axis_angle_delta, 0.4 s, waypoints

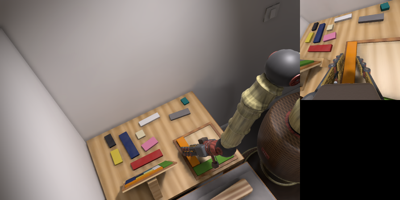R 558 -130 46, 38 -52 -76, -92 -26 -29, 42. Base. Camera 760 414 1239, -8 -61 -79, -94 31 -14

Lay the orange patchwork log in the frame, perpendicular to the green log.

position: 0.1 0.1 -0.8; gripper: 3.3
base: 0.0 0.0 0.0
